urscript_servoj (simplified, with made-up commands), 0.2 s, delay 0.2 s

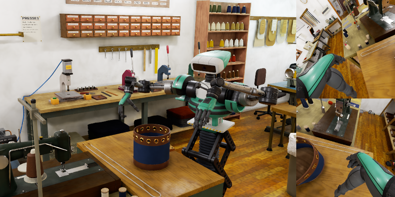R joints 69 74 -48 106 83 -86 62, 481 -316 1095, -15 43 -89, 85 -39 -34, 87, tips 15 -12 123, 18 105 124, 4 75 120, -13 83 122, -27 93 107. L joints 123 57 -99 96 84 -75 40, 562 257 1189, 0 0 -100, -100 0 0, 96, tips 15 12 123, 21 -106 124, 4 -106 125, -13 -107 122, -28 -104 102. Torso joints 295. Base. Camera 1899 1003 1708, -75 -62 -25, -64 77 2
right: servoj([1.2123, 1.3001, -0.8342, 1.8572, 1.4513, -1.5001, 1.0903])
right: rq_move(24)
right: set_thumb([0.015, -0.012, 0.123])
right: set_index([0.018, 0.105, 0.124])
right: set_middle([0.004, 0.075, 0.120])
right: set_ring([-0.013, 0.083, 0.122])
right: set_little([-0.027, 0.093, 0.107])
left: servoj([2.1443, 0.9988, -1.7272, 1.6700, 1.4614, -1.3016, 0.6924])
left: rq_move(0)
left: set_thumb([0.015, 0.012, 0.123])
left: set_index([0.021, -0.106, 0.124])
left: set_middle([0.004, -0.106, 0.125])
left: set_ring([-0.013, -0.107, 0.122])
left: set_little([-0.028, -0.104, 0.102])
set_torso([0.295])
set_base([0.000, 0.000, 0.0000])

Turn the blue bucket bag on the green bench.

right: rq_move(64)
right: set_index([0.015, 0.106, 0.124])
right: set_middle([0.006, 0.044, 0.075])
right: set_ring([-0.010, 0.040, 0.070])
right: set_little([-0.021, 0.038, 0.062])
set_base([0.000, 0.000, 0.0002])
